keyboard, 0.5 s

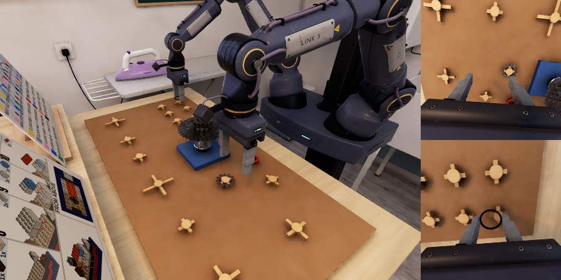R -138 423 967, 0 100 0, -56 0 83, 41. L 55 330 408, 1 100 0, -56 1 83, 67. Base. Camera 482, 0 56 83, 100 0 0

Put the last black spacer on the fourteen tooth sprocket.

R> d31 r40 s98 q2 x10
